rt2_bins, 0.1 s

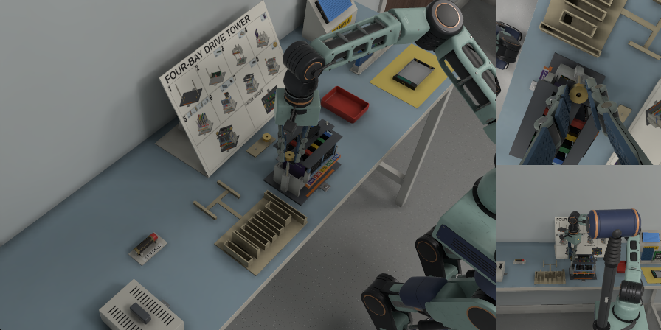R 443 321 151, -1 1 -100, 67 74 0, 23. Base. Camera -147 1064 1212, 45 -46 -76, -68 -73 4

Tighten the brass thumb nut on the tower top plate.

0 128 128 128 128 128 85 230 128 128 128
